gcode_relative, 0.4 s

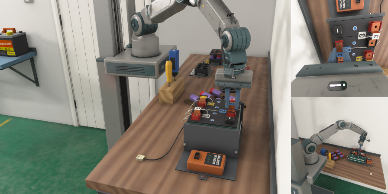R 548 -460 156, 1 2 -100, -100 0 -1, 19. Base. Camera 616 -1373 583, -35 85 -40, 93 36 -6

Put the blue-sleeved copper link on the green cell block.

G91 G1 X-0.1 Y0.0 Z-5.6 A0.0 B0.0 C0.0 S0.0
